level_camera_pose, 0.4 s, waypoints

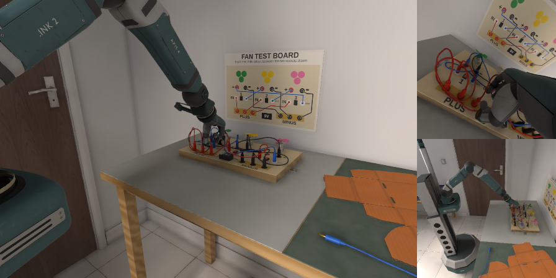R 8 301 860, -9 99 11, 70 -2 71, 11, tips 17 28 107, 18 66 108, 7 43 74. Base. Camera 364, -1 31 95, 100 3 0
R502575465491599511570498571011t500500500i500500500m500500500 B500500500

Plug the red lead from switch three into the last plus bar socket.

R510562453494599511573497568011m500500501
